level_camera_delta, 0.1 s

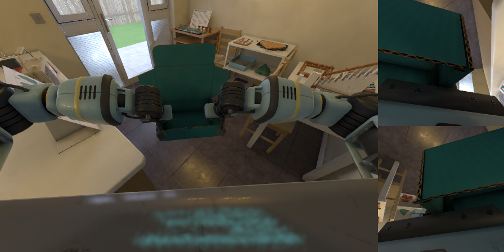R 108 396 394, -6 87 49, -99 0 -11, 9. L -122 395 377, -6 86 50, -99 0 -11, 9. Base. Head -3 49. Camera 525, 0 75 66, 100 0 0

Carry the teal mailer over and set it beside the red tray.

R503501502499500500499 L499501502500500500499 B540470491
